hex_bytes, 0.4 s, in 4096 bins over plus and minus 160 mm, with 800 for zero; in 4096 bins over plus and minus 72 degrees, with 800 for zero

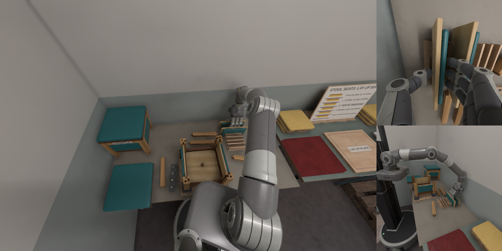R 369 870 651, 1 99 -15, 6 -15 -99, 33, tips 0 -29 176, 30 27 178, 0 27 178, -30 27 178. Base. Head 19 55. Camera 963, 0 82 58, 100 0 0

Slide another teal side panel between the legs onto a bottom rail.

800800800800800800E2880083E8008007AE8018007B08018007BF800800800800800800
